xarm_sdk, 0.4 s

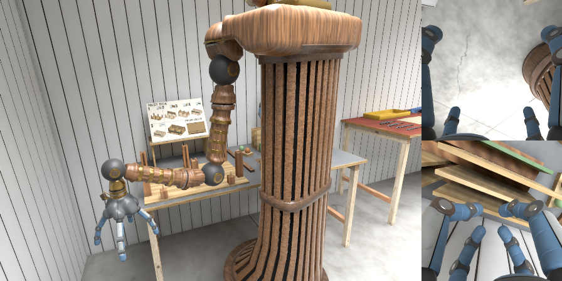R 567 -646 242, 0 0 -100, 70 71 0, 43, tips 0 -34 179, 29 0 179, 0 29 179, -29 0 179. L 160 719 80, 0 0 -100, 89 -45 0, 195, tips 0 110 179, 110 0 179, 0 -110 179, -110 0 179. Base. Camera -666 903 683, 76 -58 -30, -62 -78 -7
right.set_servo_cartesian([567.3, -645.6, 242.3, 179.9, -0.3, 135.6])
right.set_gripper_position(188)
right.move_thumb(0.0, -33.6, 178.6)
right.move_index(29.2, 0.0, 178.7)
right.move_middle(0.0, 29.2, 178.6)
right.move_ring(-29.2, 0.0, 178.6)
left.set_servo_cartesian([160.2, 719.3, 79.6, -179.9, -0.1, 63.0])
left.set_gripper_position(850)
left.move_thumb(0.0, 109.7, 178.9)
left.move_index(109.8, 0.0, 178.8)
left.move_middle(0.0, -109.8, 178.8)
left.move_ring(-109.8, 0.0, 178.8)
base.move(0.0, 0.0, 0.0)

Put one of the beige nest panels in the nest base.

right.set_servo_cartesian([571.3, -646.0, 238.8, 180.0, -0.4, 127.0])
right.set_gripper_position(171)
right.move_thumb(0.0, -29.7, 178.1)
right.move_index(28.2, 0.0, 178.7)
right.move_middle(0.0, 28.2, 178.7)
right.move_ring(-28.2, 0.0, 178.7)
left.set_servo_cartesian([160.2, 719.3, 79.5, -179.9, -0.1, 63.0])
